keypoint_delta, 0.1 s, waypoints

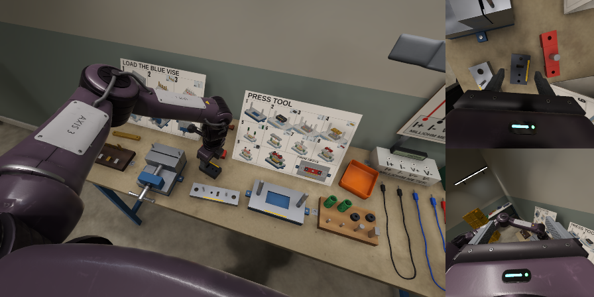R 201 115 223, -77 7 63, 61 37 71, 110. L -56 690 465, -14 99 9, 57 1 82, 65. Base. Camera 1618, 0 80 61, 100 0 0

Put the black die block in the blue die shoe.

R499500501500500499500500499 L501518498499500498504500505 B500500500
